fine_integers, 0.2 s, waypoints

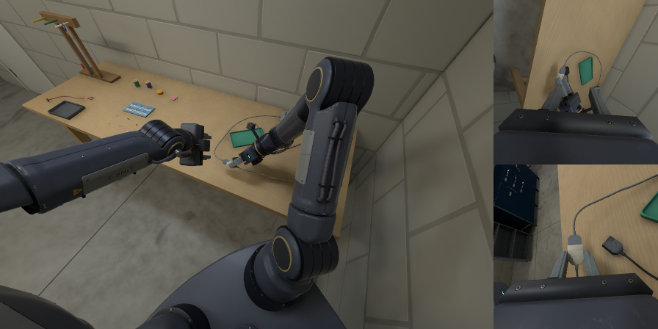R 464 -236 71, 37 65 -66, 46 -75 -48, 29. L 459 -142 228, 41 -50 -76, 64 -44 63, 52. Camera 36 -39 690, 51 -31 -80, -51 -86 0
46424,-23643,7113,-23637,-4293,-6895,2927,45869,-14241,22754,22049,10704,2111,5195

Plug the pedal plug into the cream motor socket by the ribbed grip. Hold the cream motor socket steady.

46443,-22896,5397,-24484,-7112,-7964,0,45871,-14233,22751,22047,10703,2111,5195
